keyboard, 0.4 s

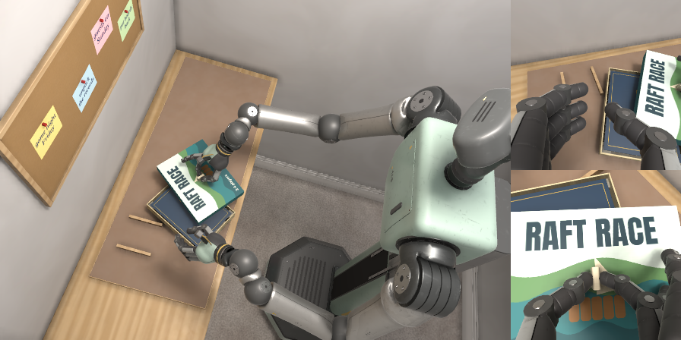R -10 1285 608, -44 86 -25, -62 -9 78, 4, tips 0 -11 145, 23 80 145, 0 10 146, -23 84 143. L -41 1193 356, -68 57 46, 56 0 83, 20, tips 0 20 145, 23 -18 147, 0 -18 147, -23 -18 146. Base. Camera 1408, 12 89 44, 99 -14 0

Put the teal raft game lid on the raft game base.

R> a20 f1 s78 q9 x4 L> x1
